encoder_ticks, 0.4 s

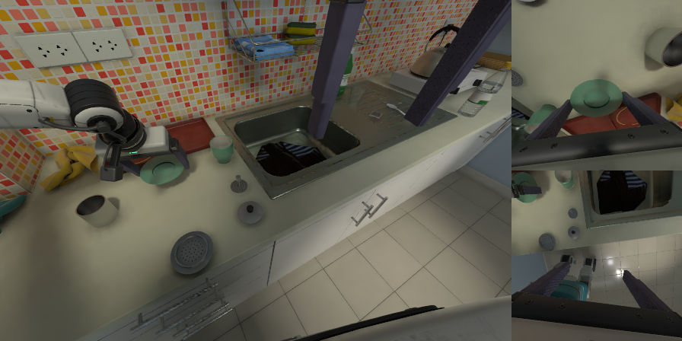R joints 154 43 -112 107 -40 102 -120, 318 -194 315, 0 0 -100, 0 -100 0, 128. L joints 118 33 -124 103 -95 58 -109, 562 168 66, 42 1 -91, -1 100 0, 119. Torso joints 362. Base. Head -12 46. Camera 149 -16 432, 68 -14 -72, -20 -98 0
3800,2539,778,3263,1589,3205,682,128,3395,2429,633,3224,964,2708,810,119,362,0,0,2048,1916,2569

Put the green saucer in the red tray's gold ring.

3800,2539,778,3264,1589,3205,682,128,3344,2444,649,3049,1023,2692,618,114,362,0,0,2048,1915,2568
